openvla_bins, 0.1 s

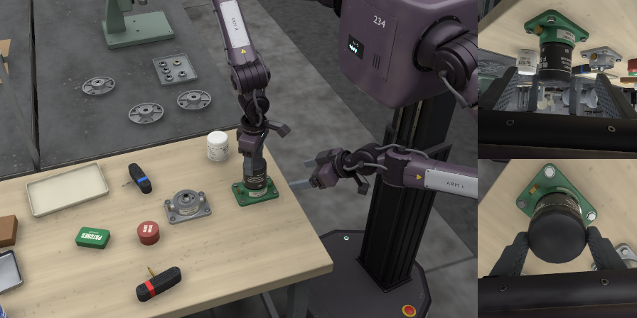R 43 10 1415, 2 75 67, -38 62 -68, 67. L 167 42 1349, -69 20 70, -48 59 -65, 88. Base. Camera 1859, -3 -75 -66

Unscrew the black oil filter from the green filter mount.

128 128 128 129 103 107 133 128 128 128 128 128 128 203 128 128 128
